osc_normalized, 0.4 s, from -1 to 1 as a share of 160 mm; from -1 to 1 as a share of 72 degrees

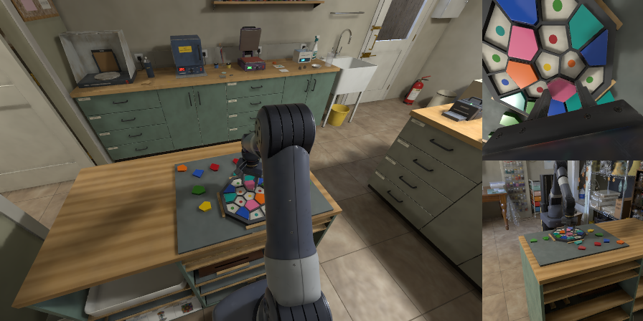R 540 -70 906, 0 1 -100, 60 80 1, 50. Base. Camera 22 129 1532, 72 -22 -66, -29 -96 0

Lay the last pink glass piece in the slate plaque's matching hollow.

[0.002, -0.003, -0.054, 0.000, 0.000, 0.000, 0.14, 0.000, 0.000, 0.000]
